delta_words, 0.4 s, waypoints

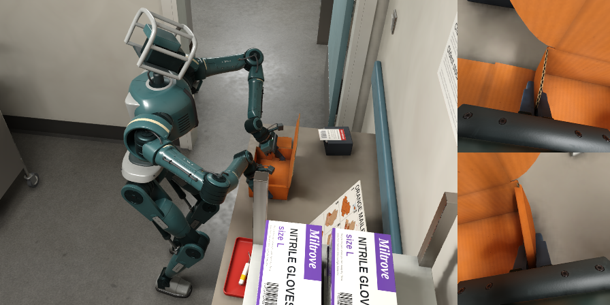R 129 1379 1263, 51 85 -9, -16 0 -99, 9. L 198 1382 1486, 61 78 -12, -19 0 -98, 2. Base. Camera 1410, -2 67 74, 100 3 0

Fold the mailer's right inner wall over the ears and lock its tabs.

R right 1 up 1 tipright 1 close 8 L left 1 down 1 away 1 tipleft 1 close 2 B500500500
